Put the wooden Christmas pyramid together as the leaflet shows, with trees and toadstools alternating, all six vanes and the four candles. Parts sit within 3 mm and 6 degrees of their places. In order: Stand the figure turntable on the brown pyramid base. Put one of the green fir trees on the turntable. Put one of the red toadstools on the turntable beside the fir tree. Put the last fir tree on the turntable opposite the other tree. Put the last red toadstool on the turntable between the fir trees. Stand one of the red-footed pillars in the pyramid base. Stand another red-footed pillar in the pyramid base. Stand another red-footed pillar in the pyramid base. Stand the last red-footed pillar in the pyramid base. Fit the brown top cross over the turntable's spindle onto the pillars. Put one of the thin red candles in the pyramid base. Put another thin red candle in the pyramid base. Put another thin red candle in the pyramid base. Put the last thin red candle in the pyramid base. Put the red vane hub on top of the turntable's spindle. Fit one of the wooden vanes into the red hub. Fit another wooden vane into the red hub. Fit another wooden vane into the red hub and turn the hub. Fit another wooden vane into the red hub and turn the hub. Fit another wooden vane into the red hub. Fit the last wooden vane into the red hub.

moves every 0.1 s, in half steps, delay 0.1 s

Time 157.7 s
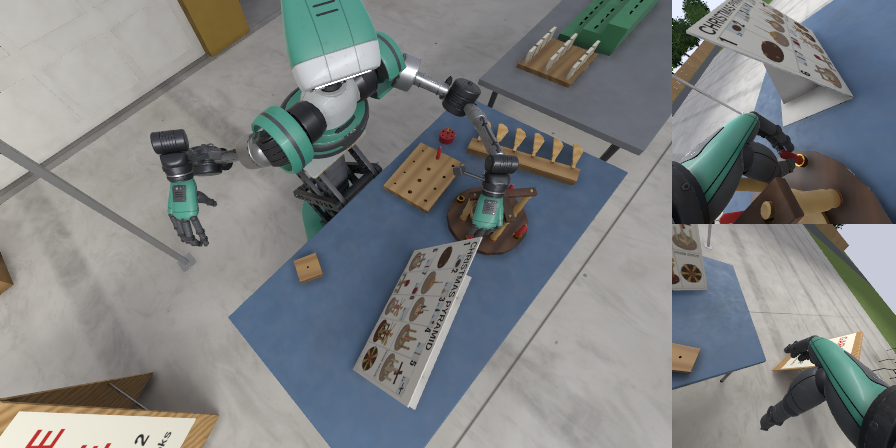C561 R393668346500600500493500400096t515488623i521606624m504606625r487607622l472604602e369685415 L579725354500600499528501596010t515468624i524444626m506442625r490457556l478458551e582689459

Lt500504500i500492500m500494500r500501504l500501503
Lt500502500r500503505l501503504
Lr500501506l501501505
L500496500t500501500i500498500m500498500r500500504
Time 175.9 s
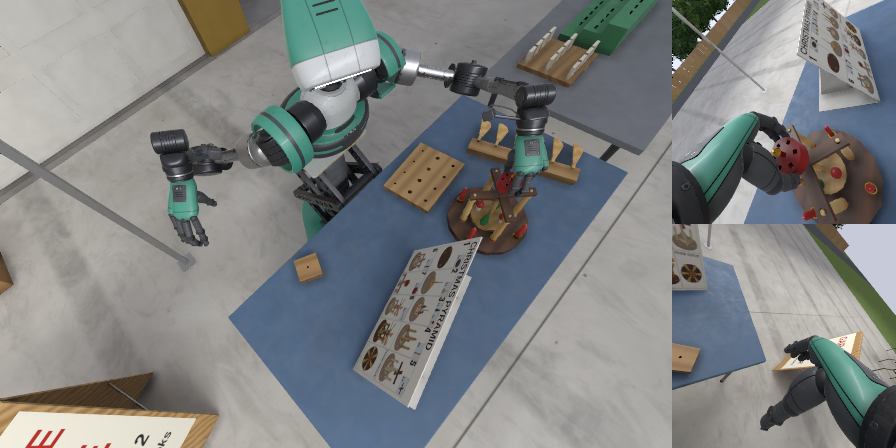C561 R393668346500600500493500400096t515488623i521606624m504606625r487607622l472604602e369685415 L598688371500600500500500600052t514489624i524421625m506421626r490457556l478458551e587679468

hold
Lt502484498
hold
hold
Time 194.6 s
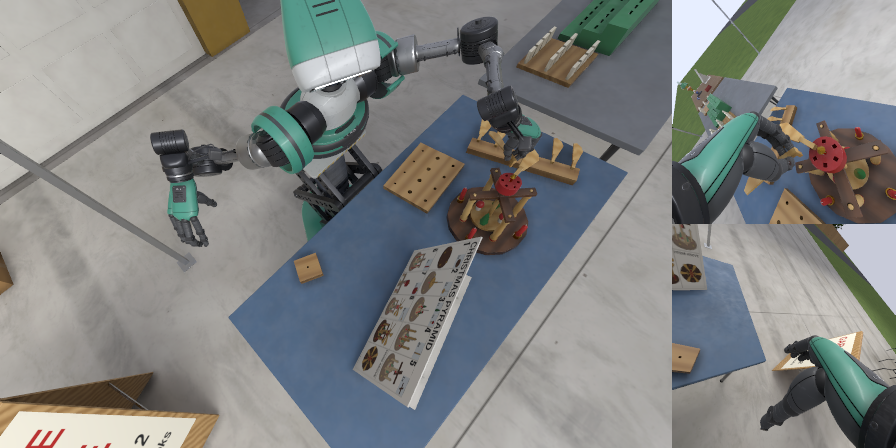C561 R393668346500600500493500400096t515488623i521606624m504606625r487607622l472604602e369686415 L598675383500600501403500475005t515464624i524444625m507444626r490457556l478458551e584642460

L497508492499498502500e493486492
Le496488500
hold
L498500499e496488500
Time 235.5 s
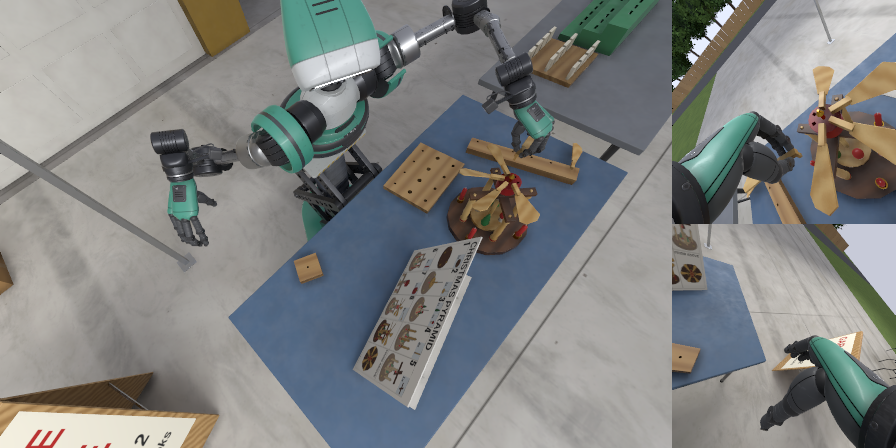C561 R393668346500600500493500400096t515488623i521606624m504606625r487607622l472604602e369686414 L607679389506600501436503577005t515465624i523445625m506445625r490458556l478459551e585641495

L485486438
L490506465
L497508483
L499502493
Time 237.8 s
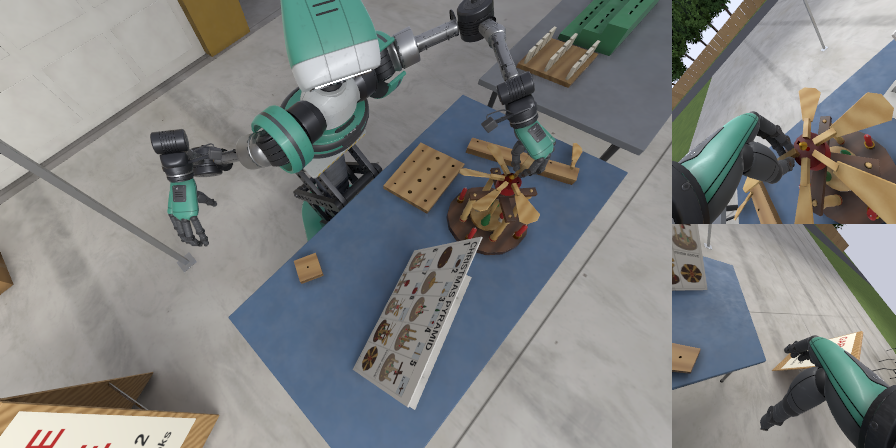C561 R393668346500600500493500400096t515488623i521606624m504606625r487607622l472604602e369686414 L604682376504600499439503579005t515465624i524445626m506445625r490458556l478458551e586639482

L502506501
hold
hold
L500500500
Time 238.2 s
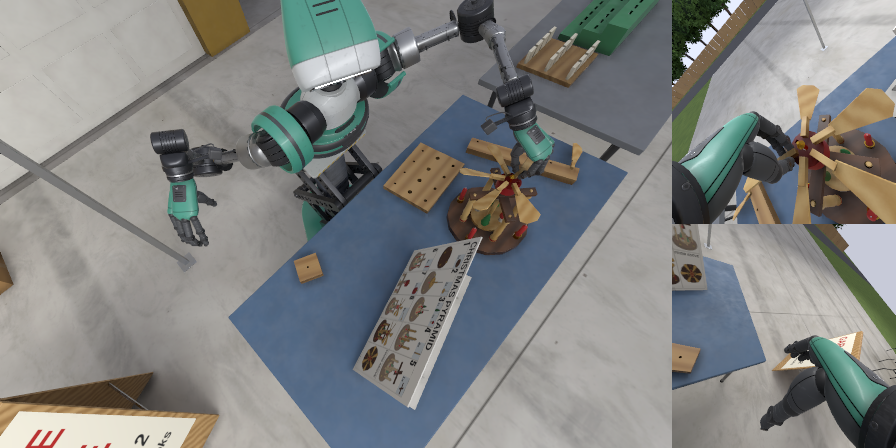C561 R393668346500600500493500400096t515488623i521606624m504606625r487607622l472604602e369686414 L604684376504600499439503579005t515465624i524445626m506445625r490458556l478458551e586640482

hold
hold
hold
L500500500502502501500t501491497i499505498m500504498
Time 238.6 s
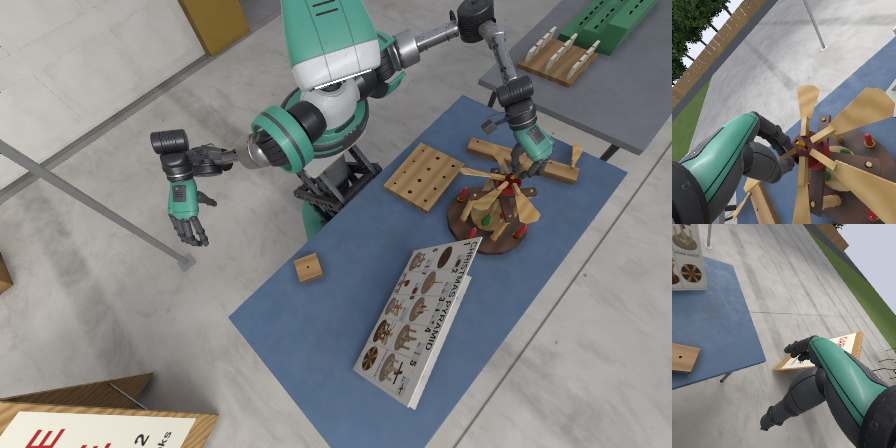C561 R393668346500600500493500400096t515488623i521606624m504606625r487607622l472604602e369686414 L604684376504600499439503579005t515465624i524445625m506445625r490458556l478458551e586640482

Lt500498500i500501500m500501500
L500500500500502500500t500501500i500499500m500499500
Lt500501500i500498500m500499500
Lt500501500i500498500m500498500
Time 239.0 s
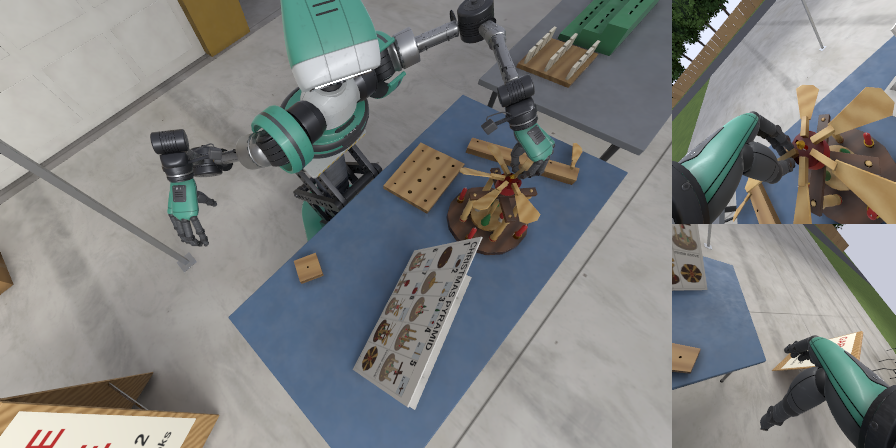C561 R393668346500600500493500400096t515488623i521606624m504606625r487607622l472604602e369686414 L604684376504600499440503580008t515467624i524444626m506443626r490458556l478458551e586640482

Lt500502500i500497500m500497500
Lt500505500i500493500m500494500r500501502l500501501
Lt500504500i500494500r500501504l501502505
Lt500501500l500501503
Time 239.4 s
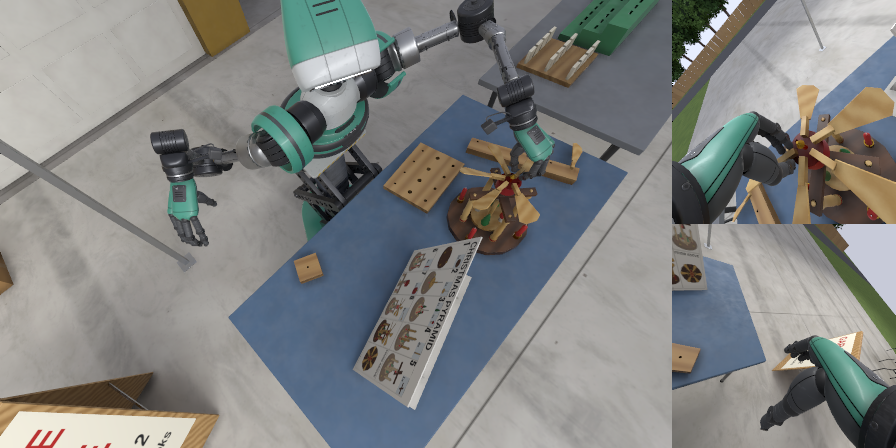C561 R393668346500600500493500400096t515488623i521606624m504606625r487607622l472604602e369686414 L604684376504600499440503580016t515470624i524438625m506438626r490458557l478459552e586640482

L499490502t500502500i500496500m500496500r500501506l501503503
L504472502t500503500i500496500m500496500l501502503
L523460508500498500500r500501504e496486500
L553464518500494500500i500499500e497492505
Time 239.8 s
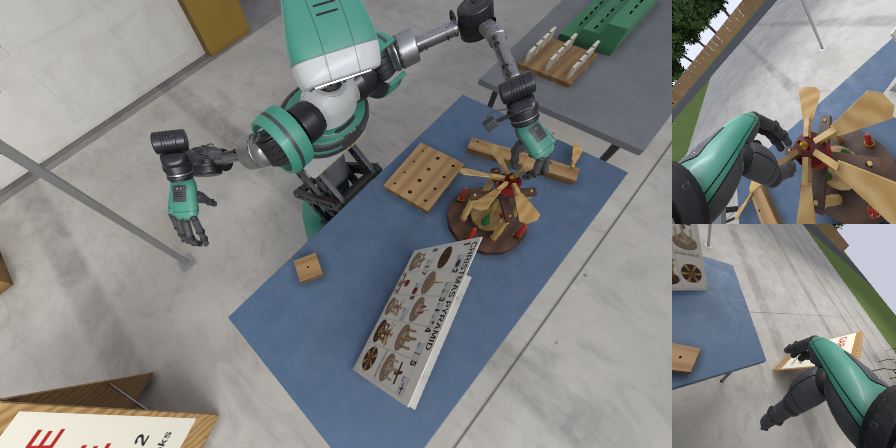C561 R393668346500600500493500400096t515488623i521606624m504606625r487607622l472604602e369686414 L606679377504600499439503580025t515473624i524433626m506433626r490460564l479462557e586639482

L580480528501490503500r500500502l500500501e499500511
L598496532499488502500l500500501e502508510
L605506535499486502500
L603514539499486502500l500499501
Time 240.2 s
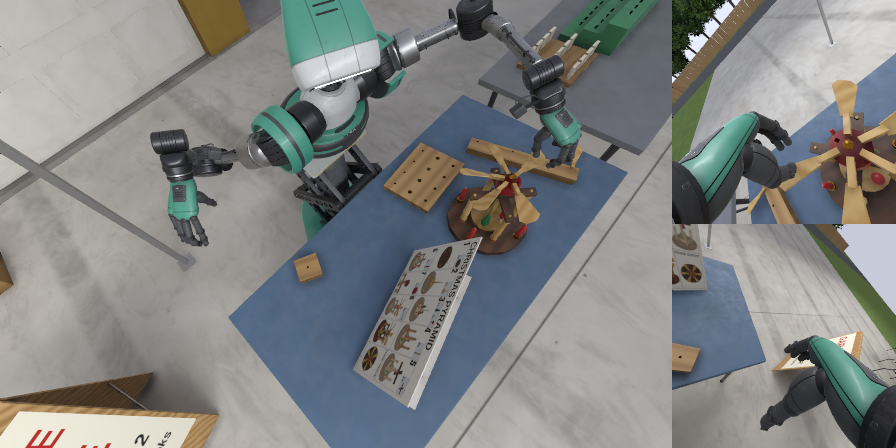C561 R393668346500600500493500400096t515488623i521606624m504606625r487607622l472604602e369686414 L621677382502600499434502575026t515474624i524433626m506433626r490460566l479462558e586639484

L596524544499486502500
L592534549499484502500
L586546553499484502500
L577556553499484502500e504520515
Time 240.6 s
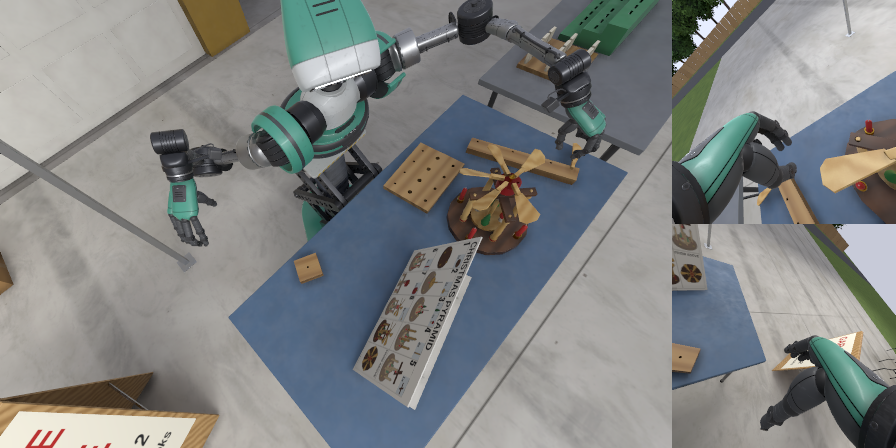C561 R393667346500600500493500400096t515488623i521606624m504606625r487607622l472604602e369686414 L642684392500600499426501567026t515474624i524433626m506433626r490460566l479461559e588645486

L573564551500484500500
L570566550498484499500
L570570548499484502500
L570570548499484502500
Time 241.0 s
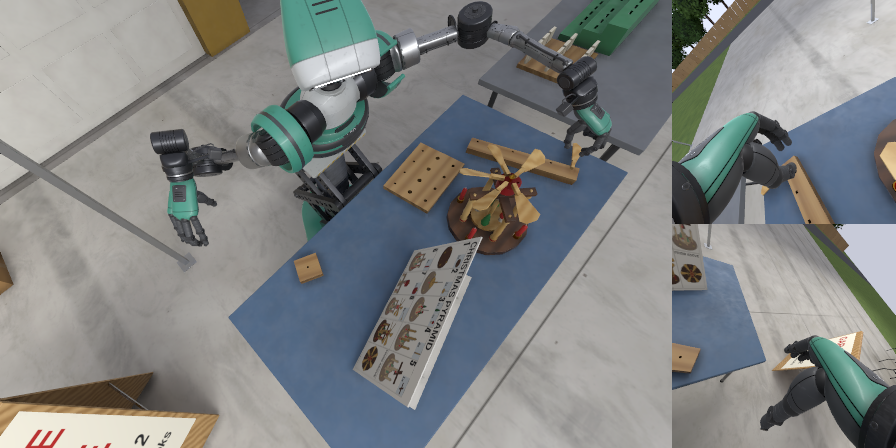C561 R393668346500600500493500400096t515488623i521606624m504606625r487607622l472604602e369686414 L655696402499600498420501560026t515474624i524433626m506433626r490460566l479461559e588648488

L570572543499486502500
L570574543498486499500
L568576540498488499500
L562580537498488499500e506534468
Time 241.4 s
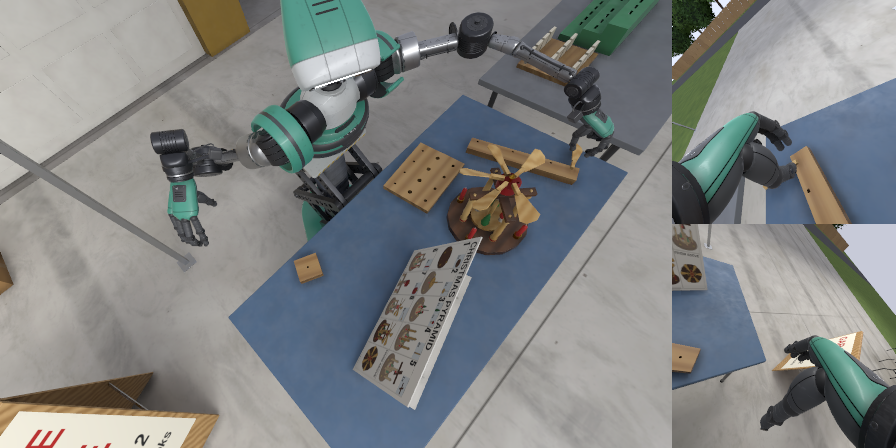C561 R393668346500600500493500400096t515488623i521606624m504606625r487607622l472604602e369686414 L669710411498600498414499552026t515474624i524433626m506433626r490460566l479461559e590655486

L550582530500492500500e503536464
L536580521e500538467
L521562512498498499500
L510536507
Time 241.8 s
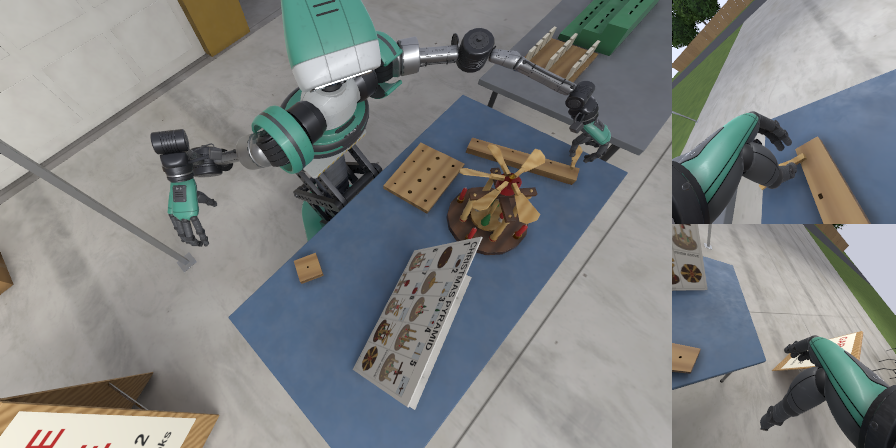C561 R393667346500600500493500400096t515488623i521606624m504606625r487607622l472604602e369686414 L678728416497600497412499548026t515474624i524433626m506433626r490460566l479461559e590664478

L503514503
hold
hold
hold
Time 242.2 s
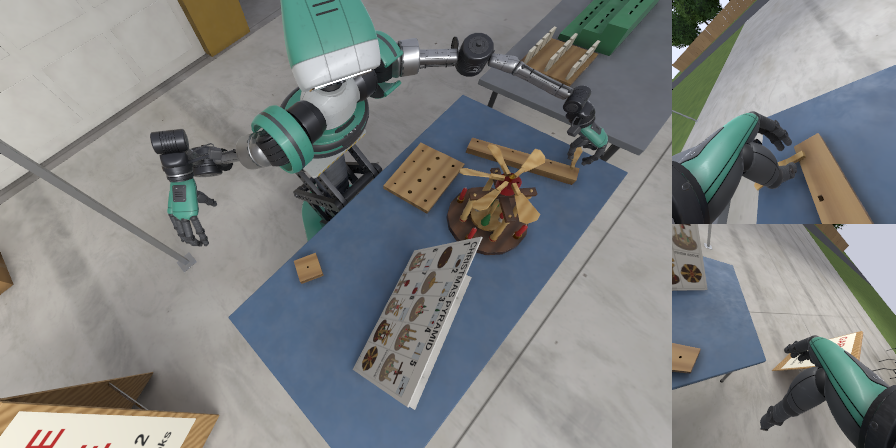C561 R393668346500600500493500400096t515488623i521606624m504606625r487607622l472604602e369686414 L679730417498600497412500547026t515474624i524433626m506433626r490460566l479461559e590665477

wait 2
L501512498t500495500i500506500m500506500
L501524498502500501500
L499532497t500495500i500506500m500506500
L500528500t500496500i500506500m500506500
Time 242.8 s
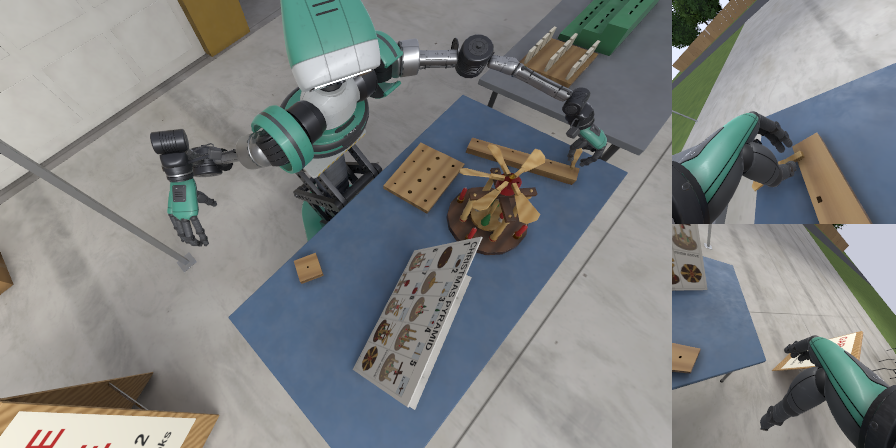C561 R393668346500600500493500400096t515488623i521606624m504606625r487607622l472604602e369686414 L679732416498600497412499548018t515470624i524437626m506437626r490460566l479461559e590667476

L500518500t500496500i500506500m500506500
Lt500496500i500506499m500506499
Lt500501500i500506499m500506499
Lt500498499i500502499m500502499
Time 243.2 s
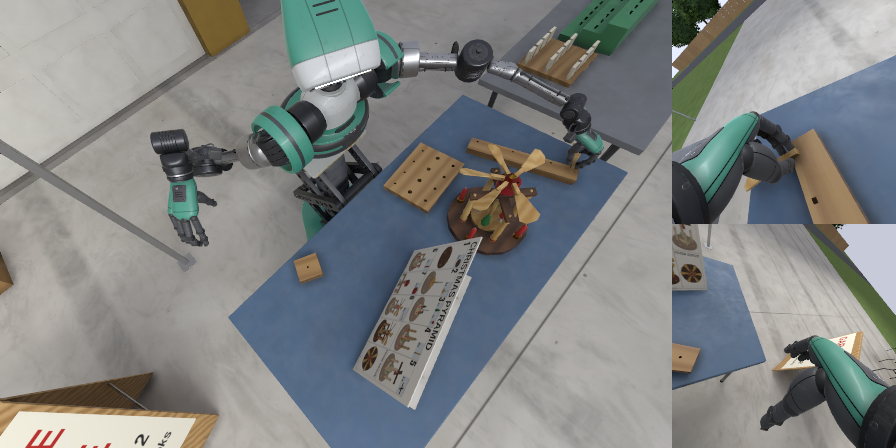C561 R393667346500600500493500400096t515488623i521606624m504606625r487607622l472604602e369686414 L679736416497600497412499547008t515467625i524444626m506444626r490460566l479461559e590669475

Lt501492498i499502499m500503498r500500499
Lt501485496i498504499m499504498r500500497l501500497
Lt502483495i498506498m499506497
Lt501485495r500500497
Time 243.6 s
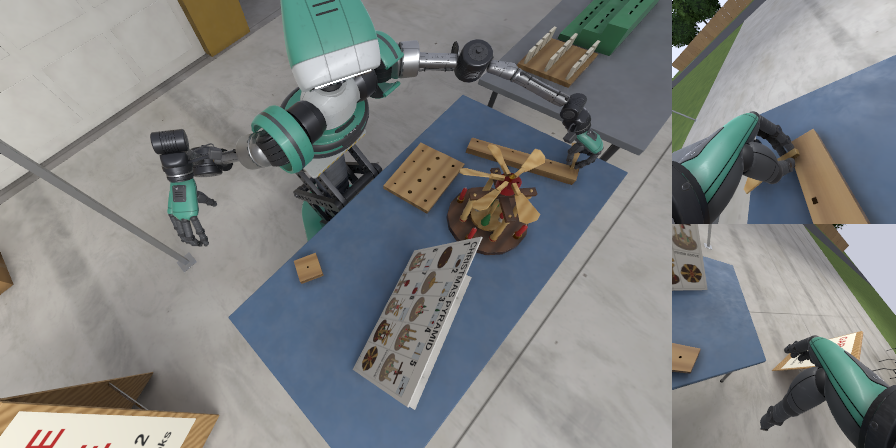C561 R393668346500600500493500400096t515488623i521606624m504606625r487607622l472604602e369686414 L679736416497600497412499548005t515465624i524445626m506445626r490460564l479461557e590669475

Li499508497m500508496r500500497l500500498
Ll500500498
Lr500500497l500499498
L500492500
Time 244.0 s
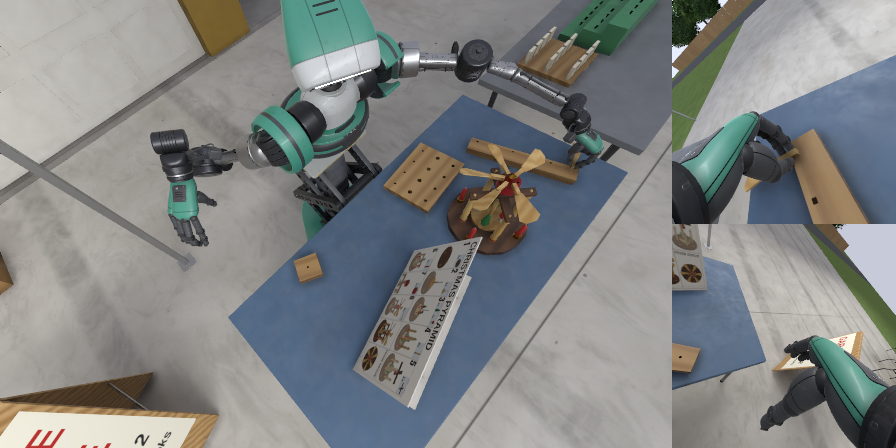C561 R393668346500600500493500400096t515488623i521606624m504606625r487607622l472604602e369686414 L679736416497600497412499547005t515465624i524445625m507445625r491460561l479461555e590669475

L500480500r500500497l500499498
L498466499500502500500
L495460497500504500500
L481450489502512501500r499499499l500499498
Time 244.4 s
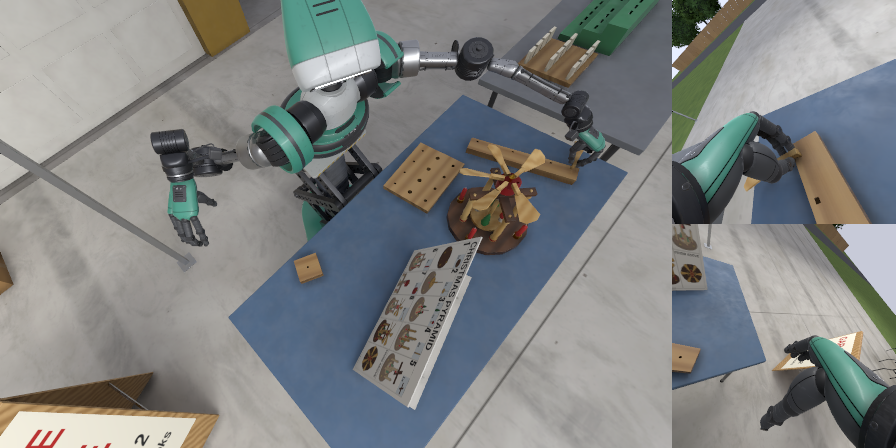C561 R393667346500600500493500400096t515488623i521606624m504606625r487607622l472604602e369686414 L678732416497600497412499548005t515465624i524445625m507445625r491460558l479459553e590666477

L463436476503522499500
L444426463501532498500e500460538
L434424456501540498500r500499499e498462534
L430426452503544499500
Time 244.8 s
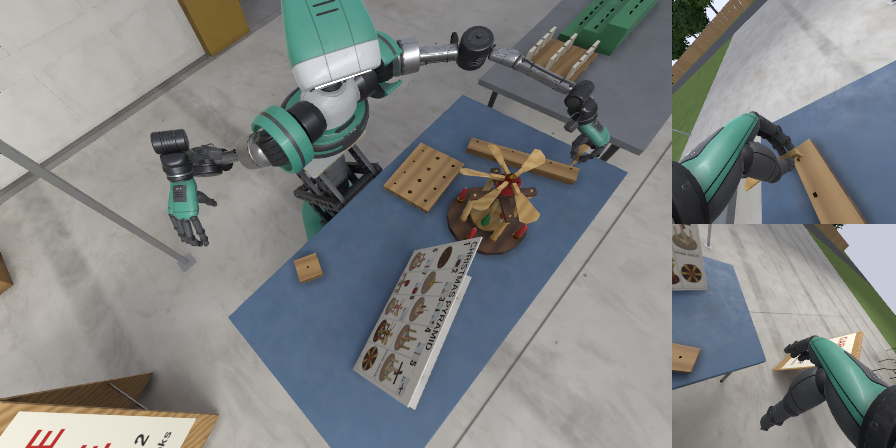C561 R393667346500600500493500400096t515488623i521606624m504606625r487607622l472604602e369686414 L671719411498600499421499562005t515465624i524445625m507445625r490459557l478459551e590659483

L429430450503546499500
L430430446501548498500t502485495r500498499
L431432444501550498500
L430430441501552498500
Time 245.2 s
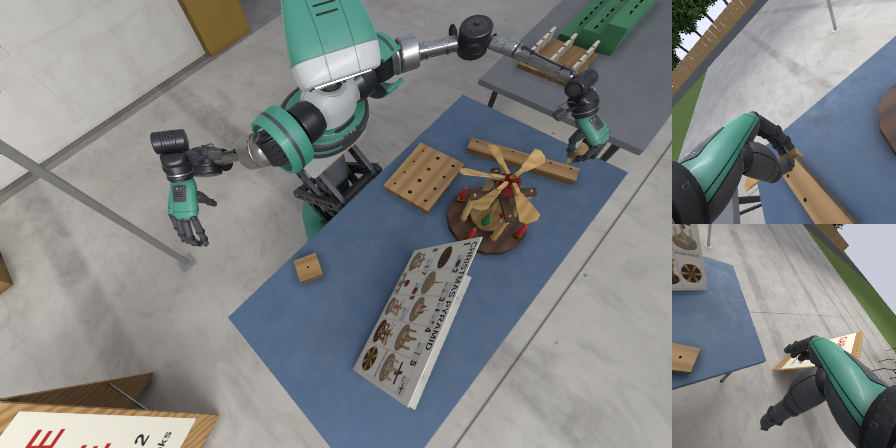C561 R393667346500600500493500400096t515488623i521606624m504606625r487607622l472604602e369686414 L657705401500600500445500584005t515465624i524445625m507445625r490457556l478458551e590655485

L430432441501552498500e497478472
L427436442501550498500e496476470
L425440443499550497500
L419444445499550497500
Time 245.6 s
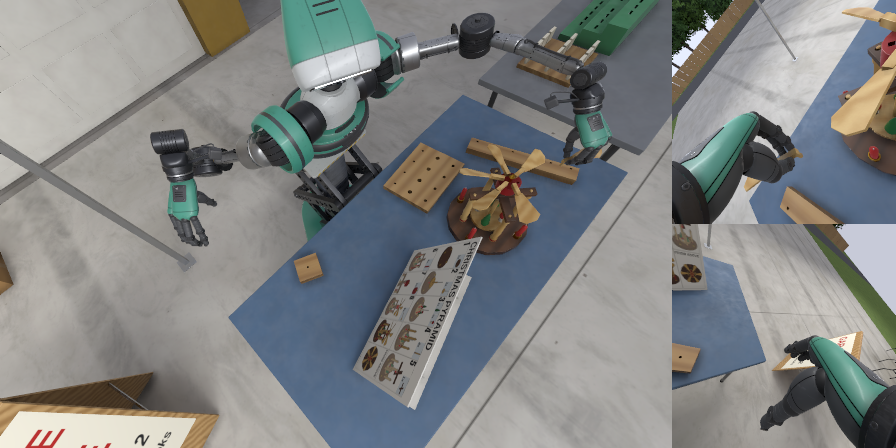C561 R393667346500600500493500400096t515488623i521606624m504606625r487607622l472604602e369686414 L645693390502600501473500596005t515465624i524445625m507445625r490457556l478458551e589652481

L415448450499550497500
L412452451499546497500
L409456454499544497500e495480469
L406460455499542497500
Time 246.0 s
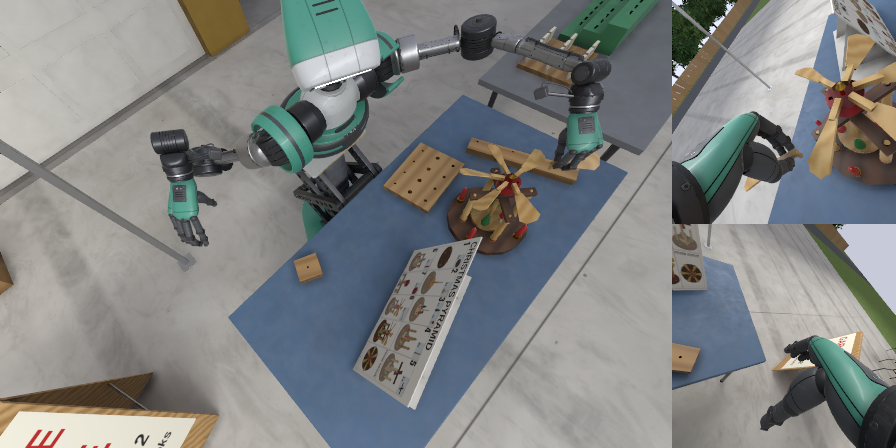C561 R393668346500600500493500400096t515488623i521606624m504606625r487607622l472604602e369686414 L626682379505600499511501599005t515465624i524445625m507445625r490457556l478458551e588649473

L404464456498540499500
L416482462500530500500
L439498470500518500500
L464510483
